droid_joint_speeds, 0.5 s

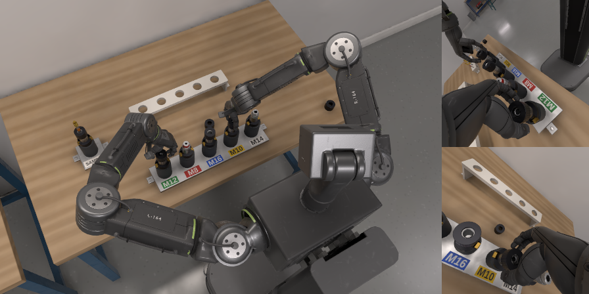R joints 118 18 -128 111 85 -58 101, 464 -42 153, -30 5 -95, 94 -17 -30, 43, tips 13 11 104, 21 66 105, 5 67 106, -8 35 48, -18 35 43. L joints 112 53 -125 105 116 -59 -55, 463 224 153, 2 30 -95, 8 95 30, 43, tips 12 -11 104, 20 -66 105, 5 -66 105, -8 -36 47, -18 -35 43. Torso joints 773. Base. Camera -79 367 1284, 38 -26 -89, -48 -87 5

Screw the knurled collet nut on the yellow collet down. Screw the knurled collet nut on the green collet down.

[-0.23, 0.24, 0.22, -0.17, 0.49, 0.30, -2.59, 0.46, 0.000, 0.000, 0.000, -0.002, 0.002, 0.000, 0.000, 0.000, 0.000, 0.000, -0.001, 0.009, 0.001, -0.001, 0.006, -0.02, 0.14, 0.07, 0.33, -1.05, -0.03, 2.71, 0.47, 0.002, -0.002, 0.000, 0.000, 0.000, 0.000, 0.000, 0.000, 0.000, 0.000, 0.003, 0.008, 0.001, 0.003, 0.007, 0.001, 0.000, 0.000, 0.000]
